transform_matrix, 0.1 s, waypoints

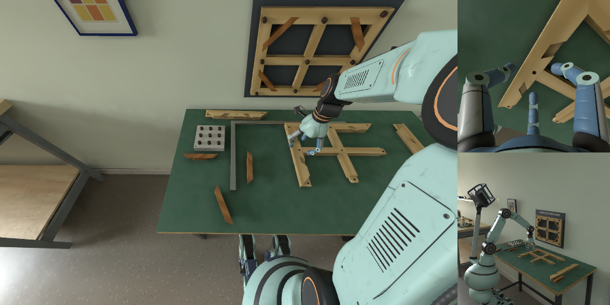R 427 -85 56, 0 2 -100, 4 -100 -2, 66, tips 0 -41 147, 35 21 147, -36 20 146. Base. Camera 48 211 560, 55 1 -83, 1 -100 0
matrix: 0.999 0.040 -0.001 0.427 0.040 -0.999 0.018 -0.085 0.000 -0.019 -1.000 0.056; gripper: 0.066; thumb: 0.000 -0.041 0.147; index: 0.035 0.021 0.147; middle: -0.036 0.020 0.146
base: 0.000 0.000 0.000

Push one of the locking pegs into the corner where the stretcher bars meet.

matrix: 0.858 0.514 -0.007 0.463 0.514 -0.858 0.009 0.052 -0.002 -0.011 -1.000 0.074; gripper: 0.028; thumb: 0.000 -0.020 0.147; index: 0.019 0.011 0.147; middle: -0.020 0.011 0.146
